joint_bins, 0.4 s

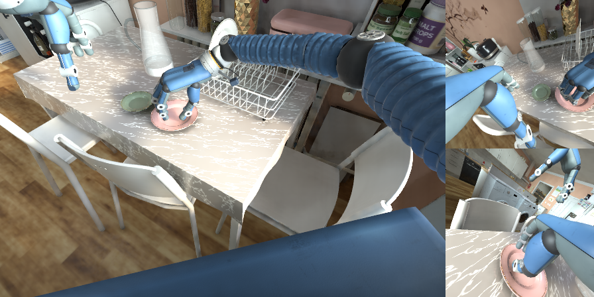R joints 82 19 79 54 -30 -53 -83, 776 19 51, -1 31 -95, 0 95 31, 38, tips 26 43 198, 37 107 200, 7 107 199, -22 107 193. L joints 150 -5 -3 101 22 -12 -18, 761 248 293, 0 0 -100, -100 0 0, 154, tips 26 17 196, 37 -167 198, 7 -168 200, -22 -169 194. Torso joints 231. Camera 98 -17 621, 63 -14 -76, -22 -98 0

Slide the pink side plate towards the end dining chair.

128 146 128 153 126 117 115 64 128 128 128 128 128 128 128 128 128 128 128 128 128 128 128 128 128 128 128 255 128 128 128 128 128 128 128 128 128 128 128 128 128
